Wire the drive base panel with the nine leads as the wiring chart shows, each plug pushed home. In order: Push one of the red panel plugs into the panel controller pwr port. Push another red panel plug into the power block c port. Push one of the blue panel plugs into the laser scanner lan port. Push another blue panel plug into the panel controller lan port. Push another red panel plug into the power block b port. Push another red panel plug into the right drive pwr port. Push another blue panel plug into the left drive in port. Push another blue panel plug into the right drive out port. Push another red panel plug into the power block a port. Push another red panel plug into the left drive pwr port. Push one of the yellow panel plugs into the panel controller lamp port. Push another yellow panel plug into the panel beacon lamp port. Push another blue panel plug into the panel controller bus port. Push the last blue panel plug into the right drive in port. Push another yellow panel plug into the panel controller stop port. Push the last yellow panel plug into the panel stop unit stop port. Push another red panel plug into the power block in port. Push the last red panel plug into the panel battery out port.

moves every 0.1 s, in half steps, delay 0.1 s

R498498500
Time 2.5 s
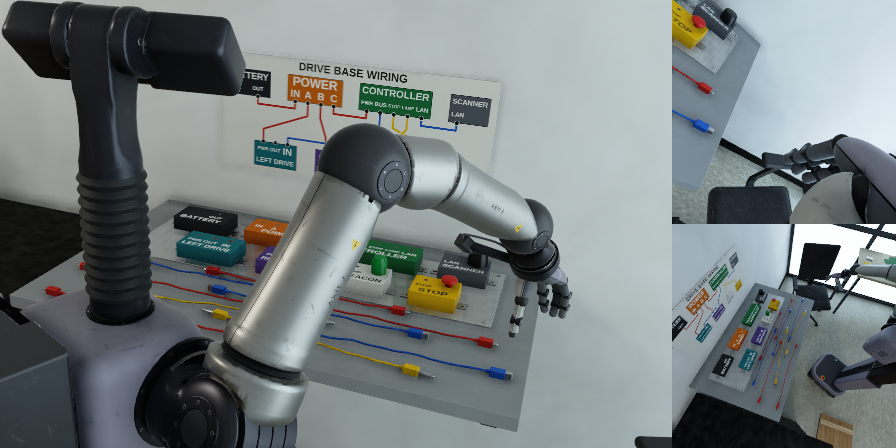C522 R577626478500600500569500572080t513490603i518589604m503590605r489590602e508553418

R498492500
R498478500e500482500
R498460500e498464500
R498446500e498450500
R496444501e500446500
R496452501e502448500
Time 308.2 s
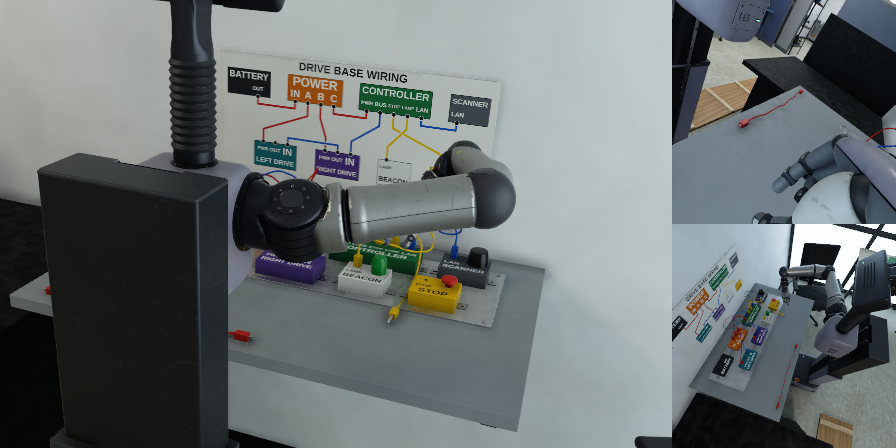C522 R535635562486593467403493523011t513522604i513557605m505537562r492534555e559589502

R496484484483512512500
R497490491
hold
hold
hold
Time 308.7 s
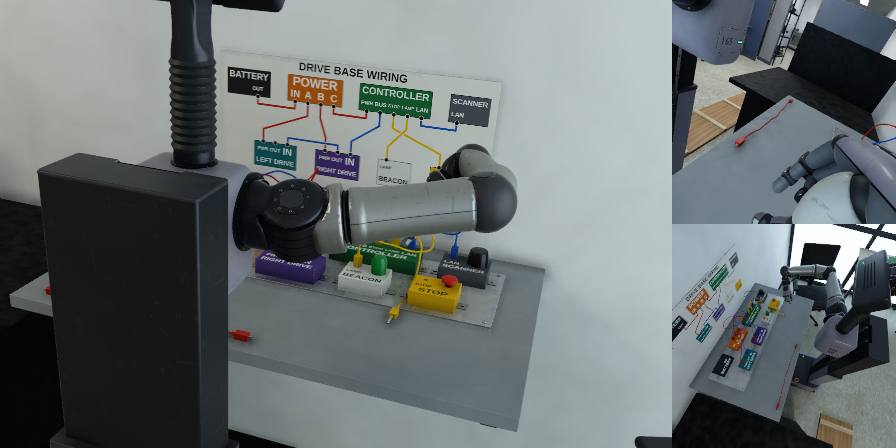C522 R535632559477589460405489531011t513522604i513557605m505537562r492534555e559590500

R502514512t500497500i500502500
R508532527
R517564553499500498500
R525592576
R531610591e479530624
R533618597e468550630
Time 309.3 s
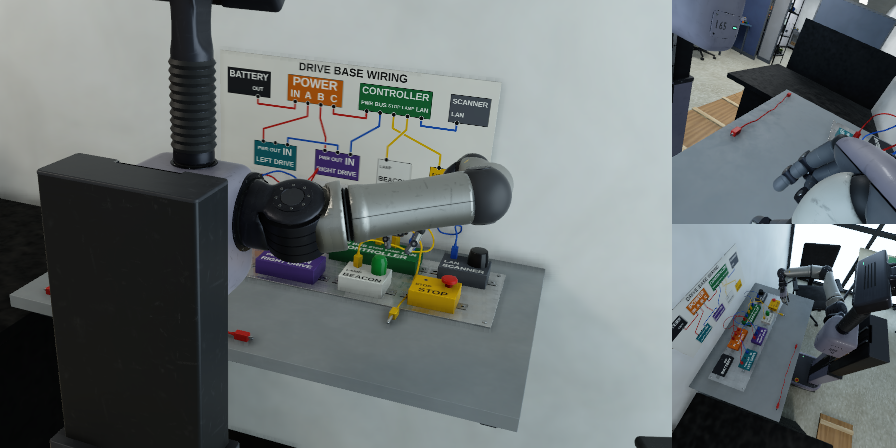C522 R537640566477588459405490531015t513520604i513558605m505537562r492534555e558590509

R527610588
R523598575
R515574554e463568579
R509550537e471556549
R505530519
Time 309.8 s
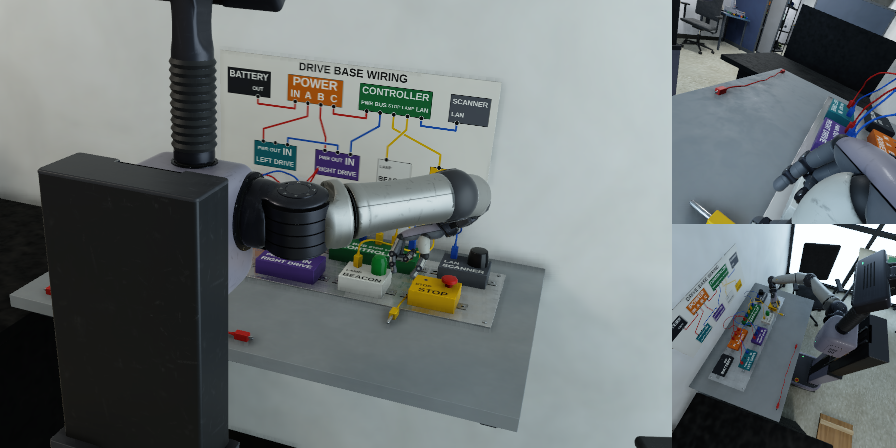C522 R543661583477588459405490530015t513519604i513559605m505537562r492534555e551600532

hold
hold
hold
hold
hold
R494504494499498498500t500503500i500498500
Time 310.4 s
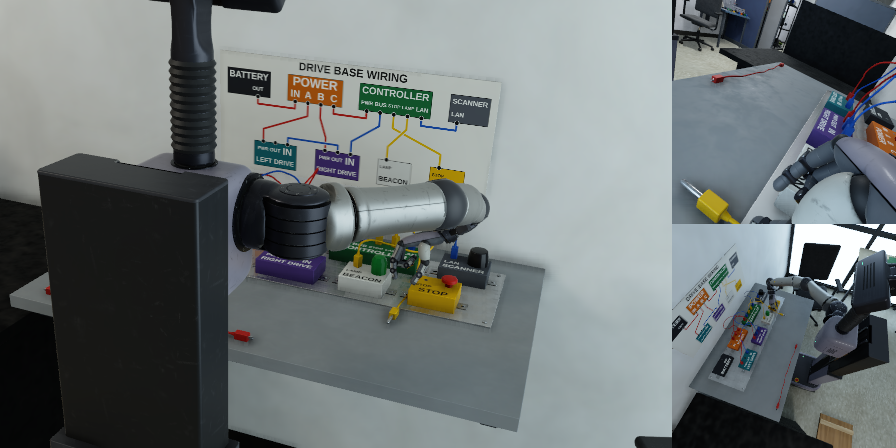C522 R544665585478589459405490531015t513519604i513559605m505537562r492534555e549605535

R491512486501498496500t501511498i501490498m500500499r500500499
R486526473498498490500t500504499i500497499m500499500r499500500
R483536464499498485500t501512497i501489497m500500498r500500498
R479544459501498485500t499495501i499505501m500500501r500500501
R479546459501496485500
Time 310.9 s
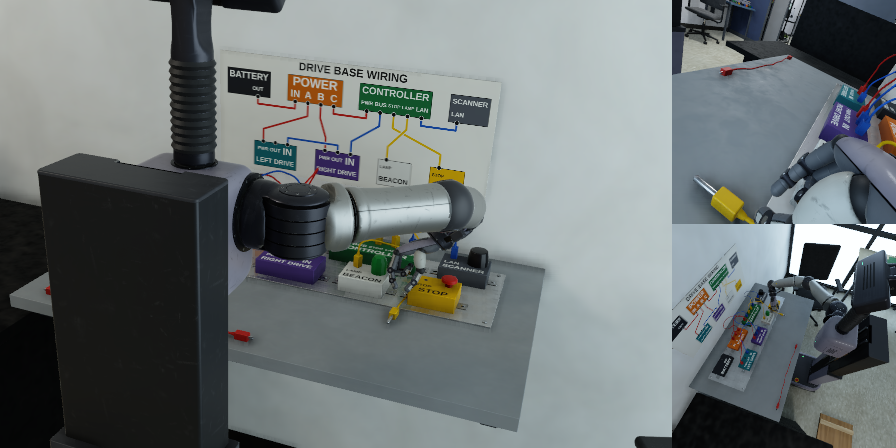C522 R542669581483589458405495529002t513529602i514550603m505536561r491534554e551604532

R481542466500498489500i499507502
R487536475500498494500
R492528484
R495520491
R496510495
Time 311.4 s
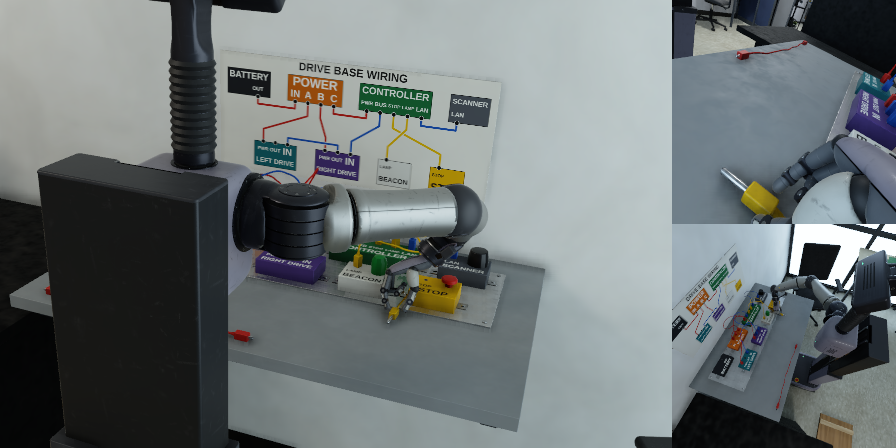C522 R540677576489590458404501528013t512521604i513557605m505537562r492534556e553604527

hold
hold
Rt500504500i500496500
Rt500505500i500495500
hold
Rt500504500i500495500
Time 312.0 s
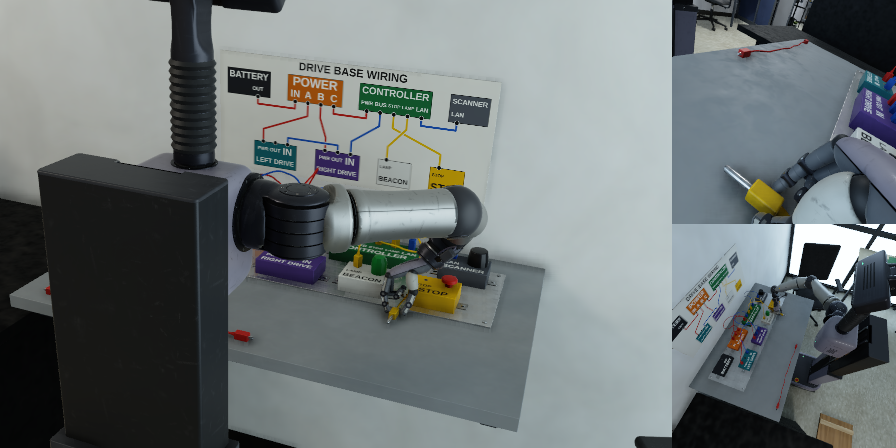C522 R540678575489590458404501528009t512524604i513554605m505537562r492534556e553605527

Rt500503500i500495500
Rt500502500i500499500
Rt501508498i502491497m500500499r500500499
Rt502517494i503483493m500500497r500500497
Rt503524489i505476488
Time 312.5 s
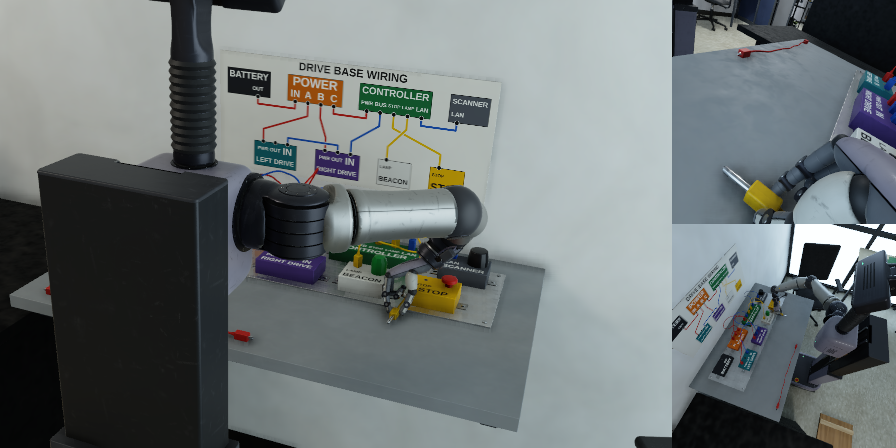C522 R540678575489590458404501528004t512527604i513550605m505537562r492534555e553605527

Rm500500497
Rt503524490i505476489m500500497r500500498
Rt503523490r500500498
Rm500500497r500500498
Rt503524490r500500498
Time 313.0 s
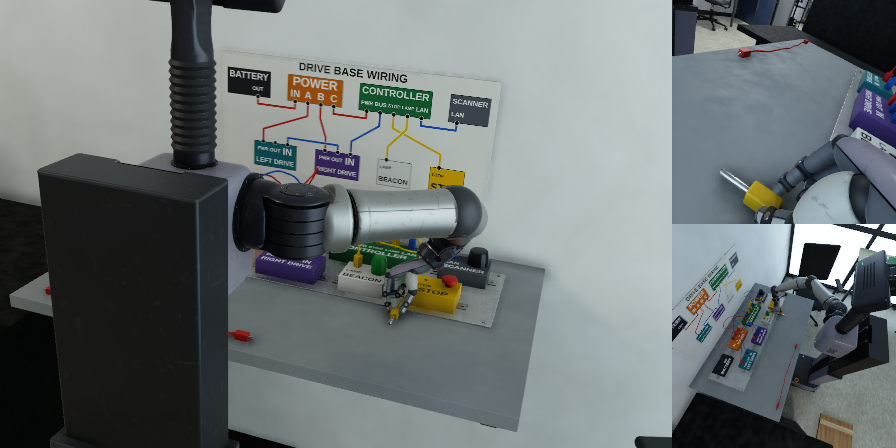C522 R540678575489590458404501528002t513528604i513549605m506537557r492534551e553605527

hold
Rm500500498r500500498
R498490501
R499482503
R498466507504500499500m500501498r500501499
R500454511509500497500
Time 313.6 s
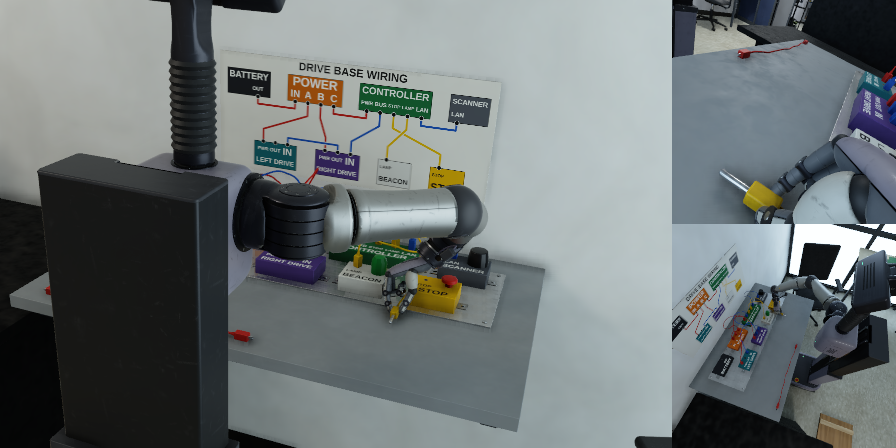C522 R540677576489590458404501528002t513528604i513549605m506537554r492534549e553604526

R500450517523502492500
R500450519535502490500
R499456522548502485500r500501499
R500462523560502483500
R499466526565502481500
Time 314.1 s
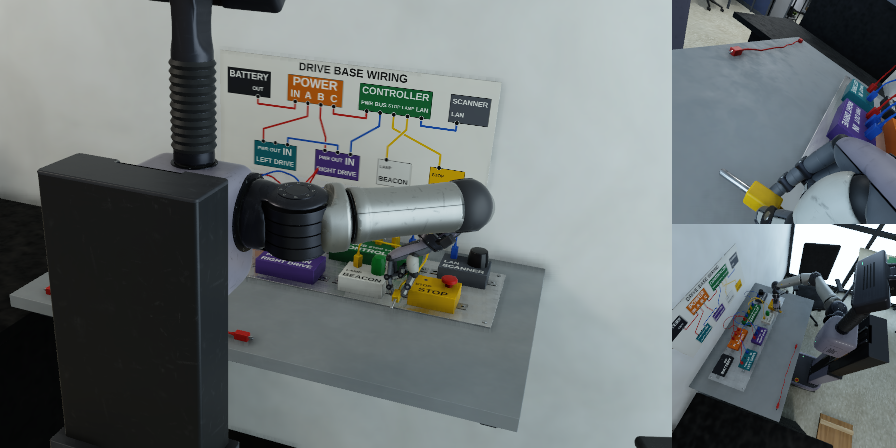C522 R540669579493596474404501529003t513528604i513549605m506538553r492535548e556599520

R499468526567502480500
R499470526569502479500
R499470526569502479500
R499472526568502478500
R499472526568502478500
